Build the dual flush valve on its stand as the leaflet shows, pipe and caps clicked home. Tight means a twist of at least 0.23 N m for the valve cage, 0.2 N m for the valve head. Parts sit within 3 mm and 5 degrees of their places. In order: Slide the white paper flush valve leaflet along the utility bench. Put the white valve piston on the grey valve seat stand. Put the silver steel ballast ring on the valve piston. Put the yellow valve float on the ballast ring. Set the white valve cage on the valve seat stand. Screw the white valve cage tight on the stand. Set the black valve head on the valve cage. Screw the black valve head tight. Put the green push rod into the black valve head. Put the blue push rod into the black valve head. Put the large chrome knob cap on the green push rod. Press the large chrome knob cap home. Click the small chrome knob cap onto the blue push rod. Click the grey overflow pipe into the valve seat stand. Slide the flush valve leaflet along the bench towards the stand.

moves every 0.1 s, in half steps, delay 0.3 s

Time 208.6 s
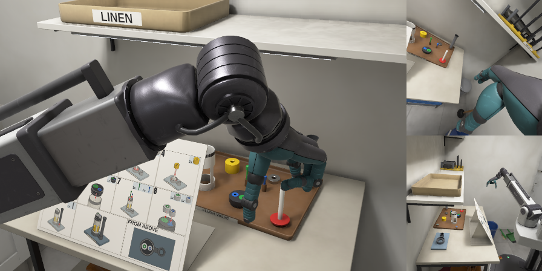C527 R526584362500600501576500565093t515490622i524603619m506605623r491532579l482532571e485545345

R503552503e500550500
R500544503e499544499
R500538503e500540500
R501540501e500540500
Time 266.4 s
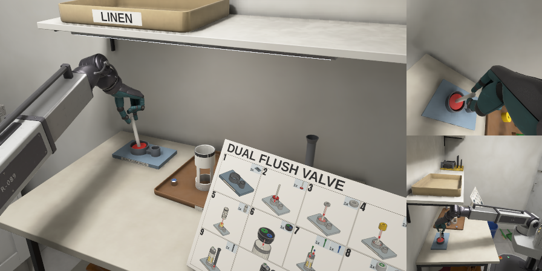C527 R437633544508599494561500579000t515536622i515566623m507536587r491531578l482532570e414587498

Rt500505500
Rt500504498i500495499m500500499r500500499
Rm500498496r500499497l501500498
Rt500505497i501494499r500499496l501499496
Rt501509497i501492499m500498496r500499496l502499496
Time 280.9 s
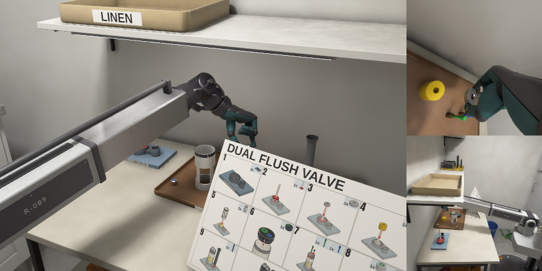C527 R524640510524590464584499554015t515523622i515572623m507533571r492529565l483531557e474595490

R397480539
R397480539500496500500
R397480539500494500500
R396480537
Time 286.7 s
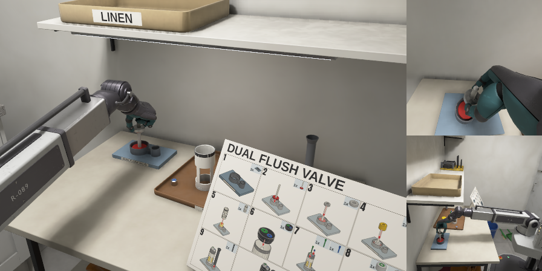C527 R442645544474591533576499565015t514522622i516572623m507532570r492528564l484531557e428604484

R503524500t500501500i500501500r500500501l500500501
R503510500t500501500r499500500l501500500
Rt500500499i500502500r500500499l501500500
Rr500500499
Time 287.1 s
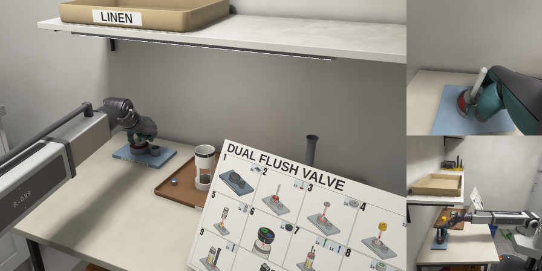C527 R442655544474591533576499565017t514520622i516571623m507532570r493528564l483531557e428611484

R503500500t500498499i500505500
Rt500495500i500509500m500501505r500500503l500499503
Ri499511500m499502509l499500508
Ri499513500m499502509r499502507l499500507
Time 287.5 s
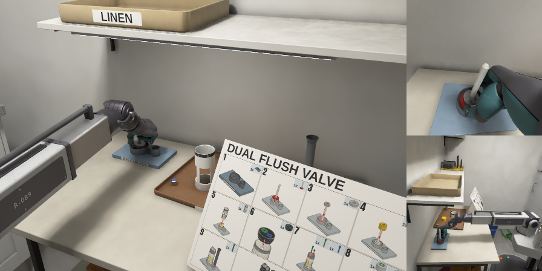C527 R442655544474591533576498565018t514519622i516571623m507532570r493528565l484531556e428612484

R503502500t500496501i498514500m499503509r499501506l499502510
R504500498i498514499m500501504r499501505
R510480495t500492501i500503500m500501503
R519458491499500499500t499490500i500499500m500501503r500501503
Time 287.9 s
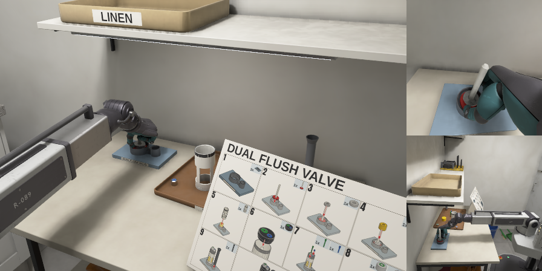C527 R442655544474591533576498565024t515517622i516579623m506534579r492529571l482530563e428611484

R544442478497500497500t500495499l500501502
R568436467497500497500t500500499i500498500m500501503r500501502
R583438459497500497500t500502500l500501502
R587442458496500499500m500500502
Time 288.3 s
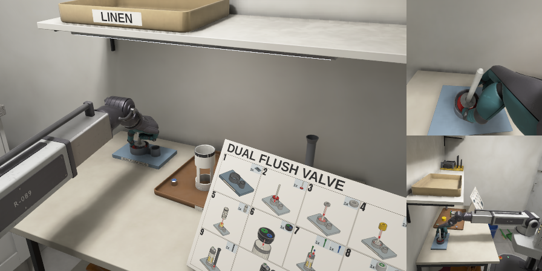C527 R445650543475591532576498565036t515509622i515585623m506536584r492530576l482532569e432605482

R591448456494500497500l501500501
R594458456496500496500
R598472454496500496500
R601480451496500496500
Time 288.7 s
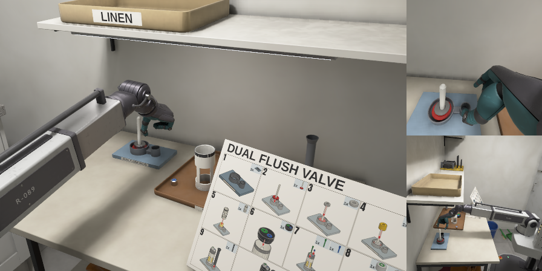C527 R462637535476592529576499565035t515511622i515584623m506536586r492531578l481533570e446594476

R601490451496500496500
R602496450494502497500
R603500453494502497500
R601500451496500496500
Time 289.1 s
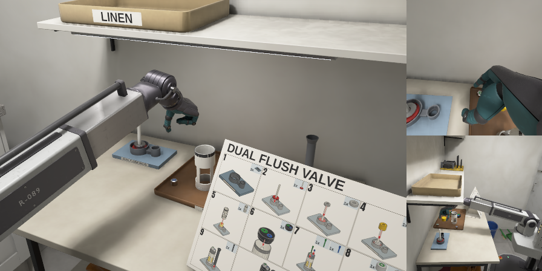C527 R482631525479594526576499565034t515511622i515584623m506536587r492531578l482532570e463589470

R602502450494500495500
R601504451494500495500
R598520454496500496500
R590538458496500496500
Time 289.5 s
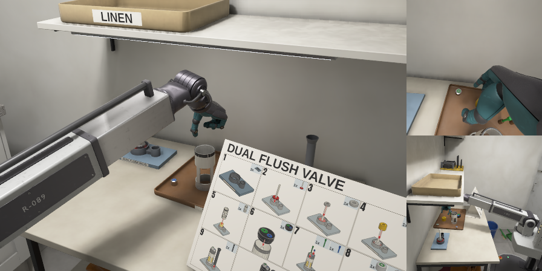C527 R504631515481595523576500565034t515511622i515584623m506536587r492531578l482532570e480588463

R566558469
R547570478497502497500
R525560488
R512544492
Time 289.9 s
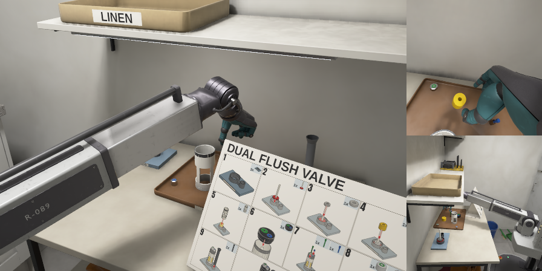C527 R523637505483597520576500565034t515511622i515584623m506536587r492531578l482532570e496594457

R504522498
hold
R500500500
hold
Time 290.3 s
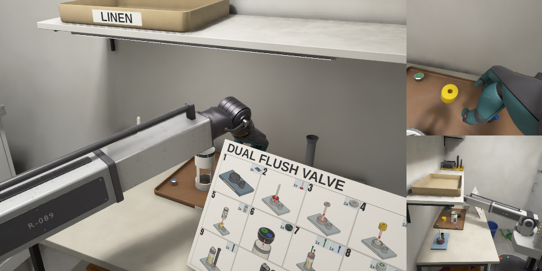C527 R528648503484597519576500565034t515511622i515584623m506536587r492531578l482532570e498602456

hold
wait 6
R489508515
R478516534
R470522545
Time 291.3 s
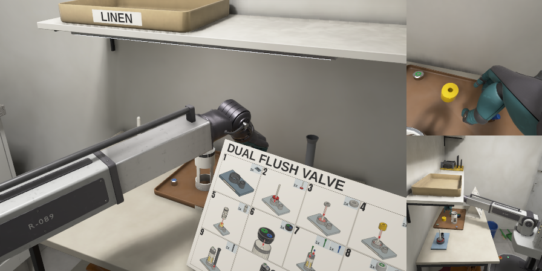C527 R528649503484597519576500565034t515511622i515584623m506536587r492531578l482532570e498602457

R468526550
R475530539
R484532523t500501500i500495500
R495530509t500504500i500492500
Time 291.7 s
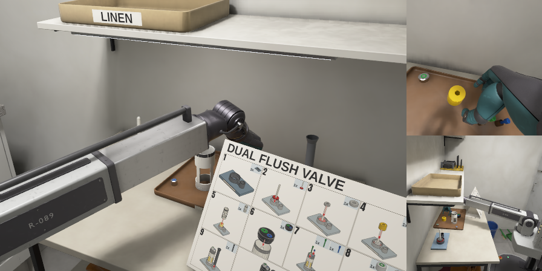C527 R523652510484597519576500565034t515511622i515584623m506536587r492531578l482532570e493606464

R499524501t500504500i500492500
R500516500i500494500
Rt500502500i500495500
Rt500502500
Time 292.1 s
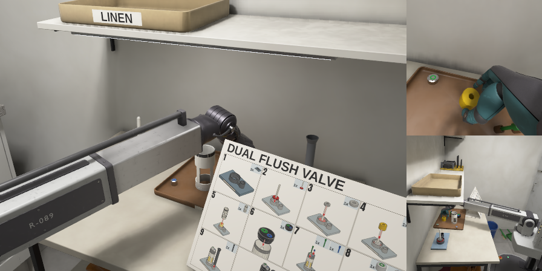C527 R520659515484597519576500565029t515513622i515578623m506536587r492531578l482532570e491611467

Rt500503500i500497500
Rt500501500i500499500
Rt500505499i500495500m500500499r500500498l501500499
Rt501510498i501490499m500498496r500499496l501499496
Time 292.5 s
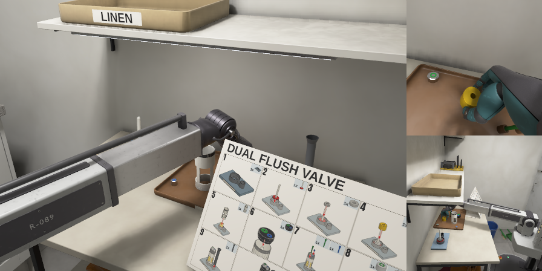C527 R520660515484597519576500565024t515516622i515574623m506536587r492531578l482532570e491612467

Rt501511498i501488499l502499496
Rt501513498i502486498m500498496r500499496l502499496
Rt501514498m500498496r500499496l502500496
Rm500498496r500499496l501499496
Ri501487498m500499496r500499496l501499496
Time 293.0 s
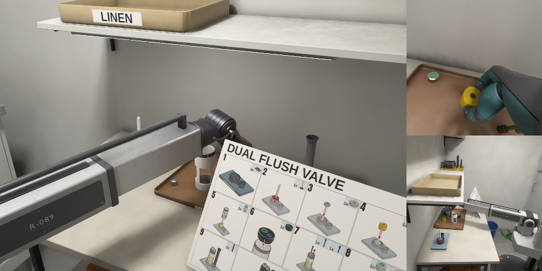C527 R520660515484597519576500565021t515517622i515572623m506534583r492530574l483531566e491612467

R500496500m500499496r500499496l500499496
R497476500m500499496r500499496
R489456503500498500500m500499496r500499496l500500498
R462444512500496500500m500499496r500499496l501501498
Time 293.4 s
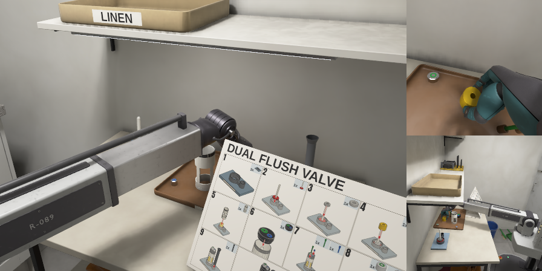C527 R520660515484597519576500565020t515517622i516572623m506533578r492529570l484530561e491612467

R436440520500496500500
R422440523499494501500m500500497r500500497l500501499
R416442527500494500500
R413448527501494501500
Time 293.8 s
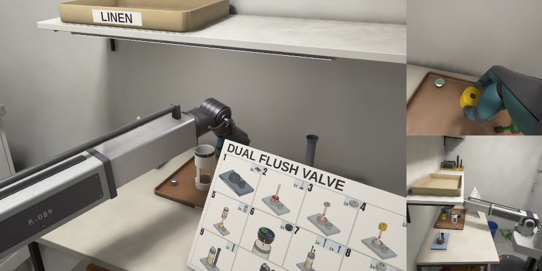C527 R512649517484597519575500566020t515517622i515572623m507531573r492528566l484531558e485603468

R411454527501492501500m500501498r499501498
R409460528499492501500
R408464530499492501500
R405466530501492501500
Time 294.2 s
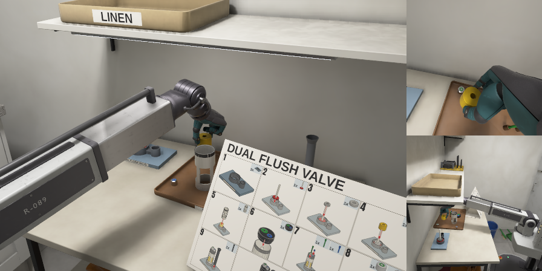C527 R494638523483597518572500570020t515517622i515572623m507532571r492528565l483531557e470593472

R408466530501494501500
R406466528501494501500
R409468528500492500500
R418470525499492501500
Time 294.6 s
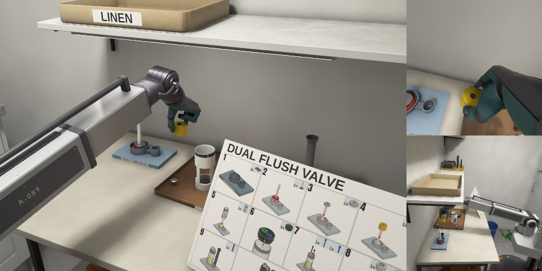C527 R473631529482597517568500573020t515517622i515572623m507533570r492529565l483531557e454587477

R427474523500494503500
R446478518501496501500
R465486512
R485492505
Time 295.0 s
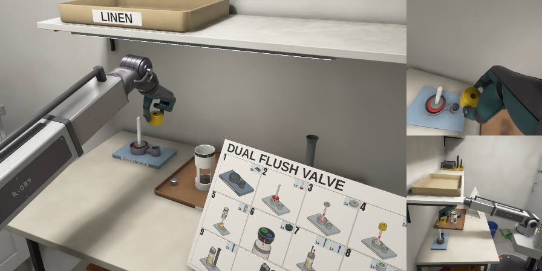C527 R455624535481597516565500576020t515517622i515572623m507533570r492529565l483531557e440582481

hold
hold
hold
hold
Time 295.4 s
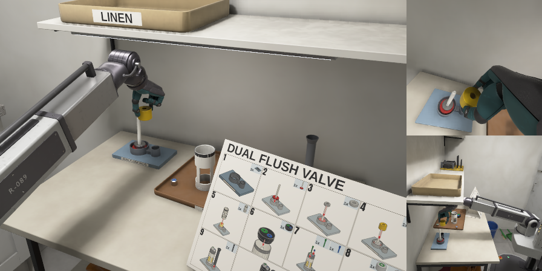C527 R450622536481597516564500577020t515517622i515572623m507533570r492529565l483531557e436580482

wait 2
R488502516
R475502531
R471504538
R475504534
R481508524
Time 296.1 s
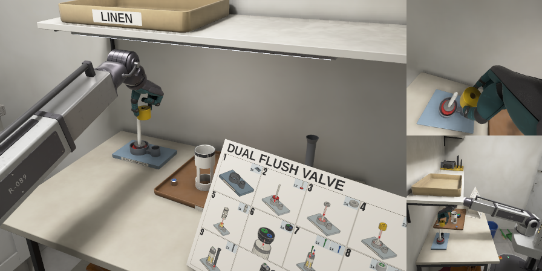C527 R447623540481597516564500577020t515517622i515572623m507533570r492529565l483531557e433580485

R492510512
R499512504
R503514500
R503514497
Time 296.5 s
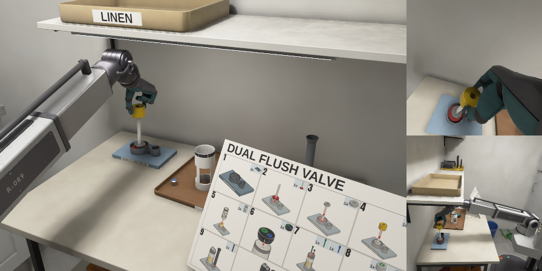C527 R443624545481597516564500577020t515517622i515572623m507533570r492529565l483531557e430582490

R501514499
hold
hold
hold
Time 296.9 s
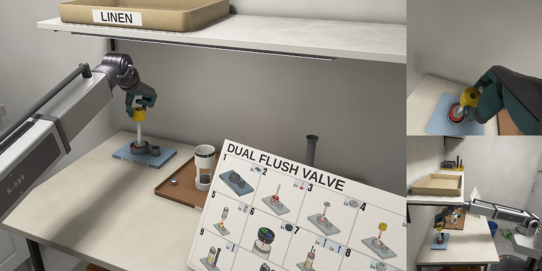C527 R443627545481597516564500577020t515517622i515572623m507533570r492529565l483531557e430584490

R503514500
R503526500500498503500
R504528498506500508500
R504524496513500515500
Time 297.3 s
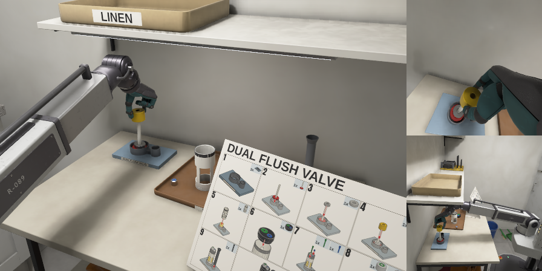C527 R443629545481597516564500577020t515517622i515572623m507533570r492529565l483531557e430586490

R504526496517500520500
R504532496518500522500
R500544497513500515500
R494560497
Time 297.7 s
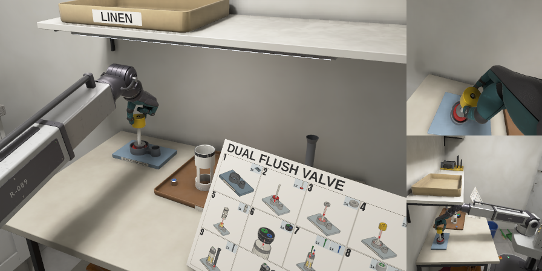C527 R443635545472593523563500577020t515517622i515572623m507533570r492529565l483531557e434592486

R496558499
R499546499t502510498i501490498
R501530499t501503500i500497500r500500499
R500520500t500499500i500501500r500500499
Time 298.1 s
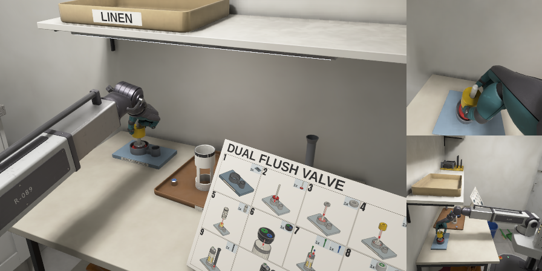C527 R442645545466590528563500577020t515517622i515572623m507533570r492529565l483531557e435603484

R501510501r499500500
R503504500t500499500r499500500
Rt500499500i500501500r500500499
Rt500497500i500503500r500500499
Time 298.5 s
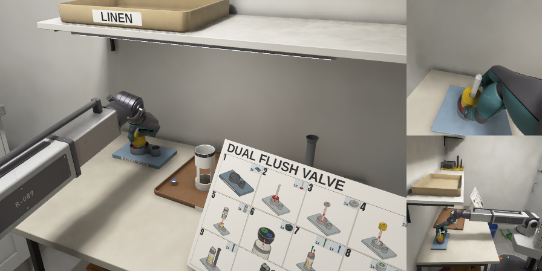C527 R442650545466590528564500577023t515516622i515574623m507533570r492529565l483531557e435608484

Rt500494500i500509500m500500504r500500503l500500504
Rm500500507r500501506
Rt500498500m500501511l500500509
Rt500501500m500502511
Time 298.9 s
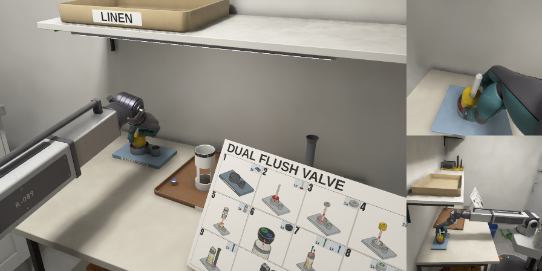C527 R442650545466590528564500577027t515513622i515577623m507533571r492528566l483531558e435608484

R501496499t500499500i500504500m500503509r500501503l500501507
R504476496499500499500t500495500i500507499r500501503l500501506
R512454490494500495500t500494500i500507499m500502503r500501503
R534448469482500478500r499501503
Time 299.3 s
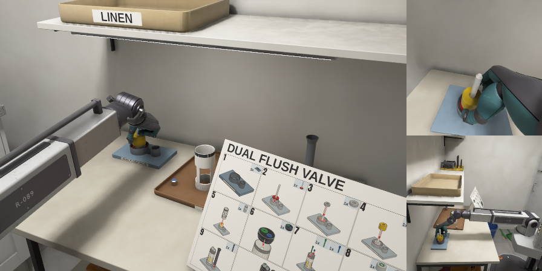C527 R442650545466590528564500577033t515510622i515584623m507534583r492530572l482531566e435607484

R556452448467500462500r499501503l500501502
R566456436460500452500
R570458432456500447500
R573460429455500445500
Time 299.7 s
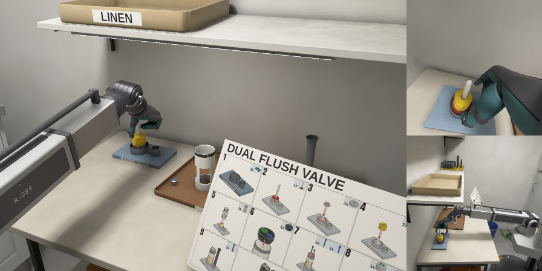C527 R449641538480597516563500577044t515505622i515590622m507536586r491531577l482532570e435596483

R573460429455500445500
R573462429455502445500
R573464429455502445500
R573466429454500447500
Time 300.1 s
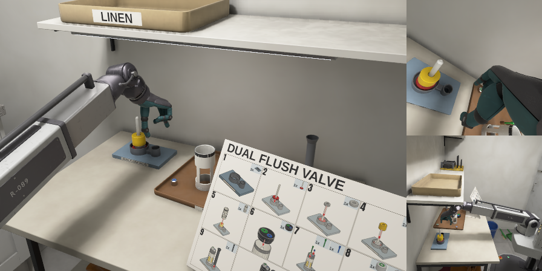C527 R465632523517597486563500578044t515504622i515590622m507536586r491532578l481532570e433587483

R573466429454500447500
R569470433457500450500
R562474438461500454500
R549480452470500465500
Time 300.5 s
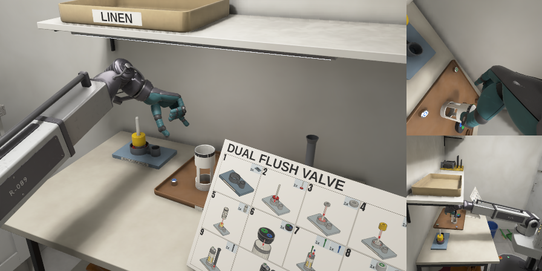C527 R481624507551576459563500577044t515504622i515590622m507536586r491532578l481532570e432588481

R534486469479500476500
R518494484488500486500
R508498494
hold
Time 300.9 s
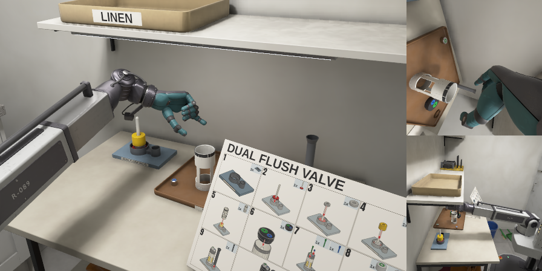C527 R492619496567550445563500578044t515504622i515590622m507536586r491532578l481532570e433594478

hold
hold
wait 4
R504502498
hold
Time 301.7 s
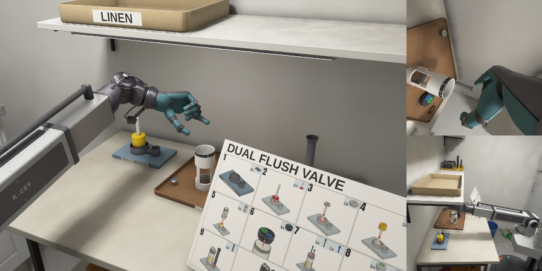C527 R492618496568547444563501578044t515504622i515590622m507536586r491532578l481532570e433594478

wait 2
R508524497
R517548494
R521562492
R520564493
